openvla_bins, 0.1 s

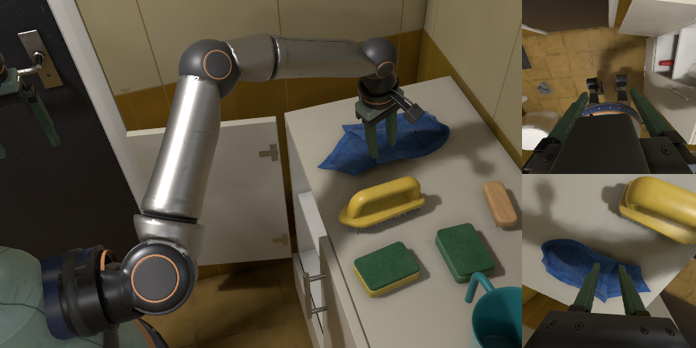R 237 -56 1064, 21 58 79, -82 54 -17, 34. L -392 -49 911, 11 66 74, 97 -23 6, 80. Camera 1686, -11 -66 -74

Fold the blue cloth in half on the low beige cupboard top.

128 129 129 128 128 128 107 128 128 128 128 128 128 255
